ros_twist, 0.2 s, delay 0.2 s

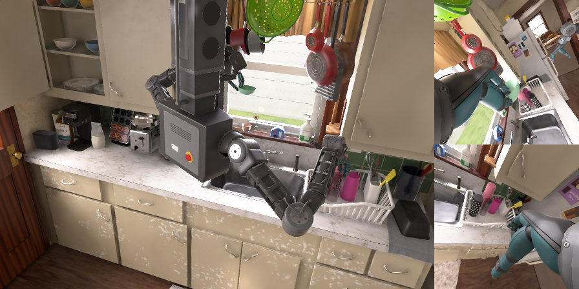R 418 -456 416, 0 0 -100, 100 0 0, 96, tips 15 -12 123, 21 106 124, 4 106 125, -13 107 122. L 395 149 664, 29 -31 -90, -62 66 -43, 0, tips 16 -39 124, 22 -52 125, 5 -51 124, -12 -56 122. Base. Camera -802 -1008 1176, 60 66 -46, 75 -66 4

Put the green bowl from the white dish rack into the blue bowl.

right_twist: {linear: {x: 0.000, y: 0.000, z: 0.000}, angular: {x: 0.00, y: 0.00, z: 0.00}}
right_gripper: {position: 0.096}
right_thumb: {thumb_x: 0.000, thumb_y: 0.000, thumb_z: 0.000}
right_index: {index_x: 0.000, index_y: 0.000, index_z: 0.000}
right_middle: {middle_x: 0.000, middle_y: 0.000, middle_z: 0.000}
right_ring: {ring_x: 0.000, ring_y: 0.000, ring_z: 0.000}
left_twist: {linear: {x: 0.000, y: 0.000, z: 0.000}, angular: {x: 0.00, y: 0.00, z: 0.00}}
left_gripper: {position: 0.000}
left_thumb: {thumb_x: 0.000, thumb_y: 0.000, thumb_z: 0.000}
left_index: {index_x: 0.000, index_y: 0.000, index_z: 0.000}
left_middle: {middle_x: 0.000, middle_y: 0.000, middle_z: 0.000}
left_ring: {ring_x: 0.000, ring_y: 0.000, ring_z: 0.000}
cmd_vel: {linear: {x: -0.129, y: 0.251}, angular: {z: 0.24}}
